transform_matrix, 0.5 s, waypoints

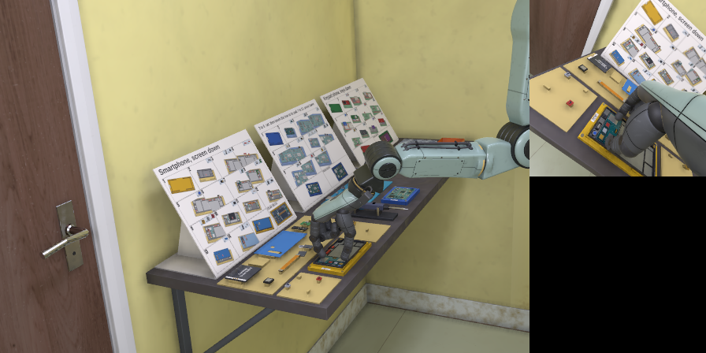R 476 275 33, 0 2 -100, 100 10 0, 22, tips 19 28 149, 20 84 150, 8 54 77, -13 51 68. Base. Camera -142 1501 649, 52 -80 -29, -85 -52 -9
matrix: -0.096 0.995 -0.002 0.476 0.995 0.096 0.015 0.275 0.015 -0.001 -1.000 0.033; gripper: 0.022; thumb: 0.019 0.028 0.149; index: 0.020 0.084 0.150; middle: 0.008 0.054 0.077; ring: -0.013 0.051 0.068
base: 0.000 0.000 0.000

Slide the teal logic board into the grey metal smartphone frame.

matrix: -0.096 0.995 -0.004 0.476 0.995 0.096 0.015 0.274 0.015 -0.002 -1.000 0.033; gripper: 0.023; thumb: 0.019 0.027 0.149; index: 0.019 0.085 0.150; middle: 0.008 0.053 0.089; ring: -0.013 0.049 0.079
base: -0.001 0.000 0.000
